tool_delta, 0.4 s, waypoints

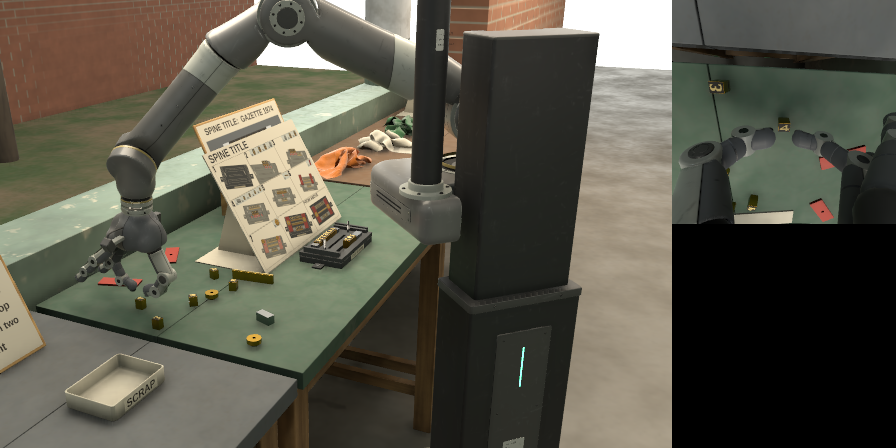R -397 623 1281, -7 100 3, -91 -8 41, 20, tips 0 -23 158, 30 124 157, 0 20 160, -30 120 161. Base. Camera 1462, 0 35 94, 100 0 0

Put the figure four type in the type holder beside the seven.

R501501510500500502501t500500499i500500500m500499500r500504496 B500500500
